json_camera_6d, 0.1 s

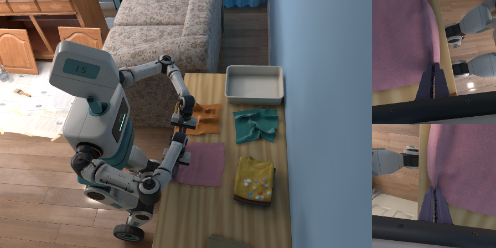R -62 258 1664, -13 72 68, 98 19 -2, 4. L -31 104 1773, -15 83 54, -98 -20 2, 4. Base. Camera 1493, -11 -60 -79
{"right": {"position": [-0.062, 0.258, 1.664], "rotation": [0.147, -0.666, 0.732, 0.981, 0.193, -0.022], "gripper": 0.004}, "left": {"position": [-0.031, 0.104, 1.773], "rotation": [-0.124, 0.526, -0.842, -0.980, -0.197, 0.021], "gripper": 0.004}, "base": [0.000, 0.000, 0.000]}

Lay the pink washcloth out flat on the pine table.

{"right": {"position": [-0.061, 0.259, 1.666], "rotation": [0.167, -0.662, 0.730, 0.985, 0.138, -0.100], "gripper": 0.002}, "left": {"position": [-0.031, 0.104, 1.775], "rotation": [-0.162, 0.519, -0.839, -0.985, -0.139, 0.104], "gripper": 0.002}, "base": [0.000, 0.000, 0.000]}
